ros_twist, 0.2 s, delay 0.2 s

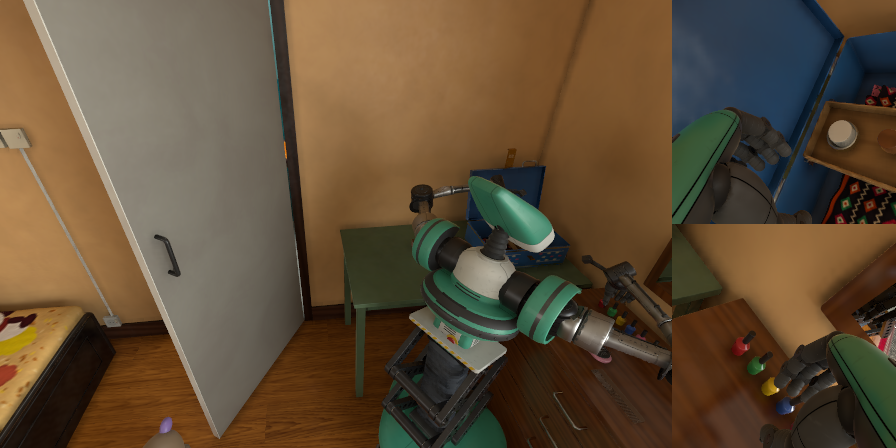R 489 -267 165, 6 -1 -100, 99 -13 6, 35, tips 15 21 124, 21 71 125, 4 72 125, -13 72 121, -28 74 110. L 648 285 217, 4 2 -100, -94 -33 -5, 54, tips 15 -12 124, 21 -81 125, 4 -82 126, -13 -82 122, -27 -84 110. Base. Camera -808 -403 1080, 49 68 -54, 80 -60 -3

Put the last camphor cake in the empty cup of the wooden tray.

right_twist: {linear: {x: 0.000, y: 0.000, z: 0.000}, angular: {x: 0.00, y: 0.00, z: 0.00}}
right_gripper: {position: 0.036}
right_thumb: {thumb_x: 0.000, thumb_y: 0.000, thumb_z: 0.000}
right_index: {index_x: 0.000, index_y: 0.000, index_z: 0.000}
right_middle: {middle_x: 0.000, middle_y: 0.000, middle_z: 0.000}
right_ring: {ring_x: 0.000, ring_y: 0.000, ring_z: 0.000}
right_little: {little_x: 0.000, little_y: 0.000, little_z: 0.000}
left_twist: {linear: {x: -0.136, y: 0.036, z: -0.047}, angular: {x: -0.01, y: -0.01, z: -0.72}}
left_gripper: {position: 0.054}
left_thumb: {thumb_x: 0.000, thumb_y: 0.000, thumb_z: 0.000}
left_index: {index_x: 0.000, index_y: 0.000, index_z: 0.000}
left_middle: {middle_x: 0.000, middle_y: 0.000, middle_z: 0.000}
left_ring: {ring_x: 0.000, ring_y: 0.000, ring_z: 0.000}
left_little: {little_x: 0.000, little_y: 0.000, little_z: 0.000}
cmd_vel: {linear: {x: 0.000, y: 0.000}, angular: {z: 0.00}}
